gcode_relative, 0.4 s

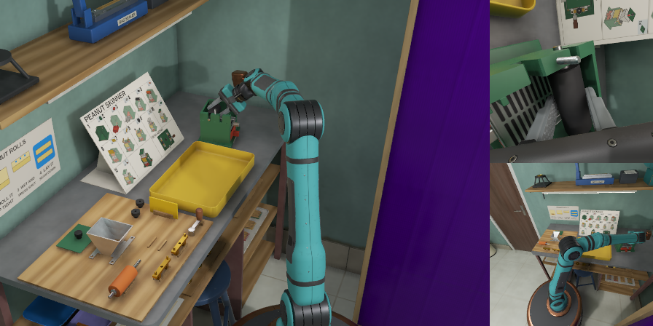R 804 353 116, 13 75 -65, 10 65 76, 39. Base. Camera -1182 163 1146, 84 3 -54, 5 -100 2

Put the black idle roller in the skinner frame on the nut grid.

G91 G1 X-0.2 Y0.8 Z-1.0 A-0.2 B0.1 C0.1 S49.1
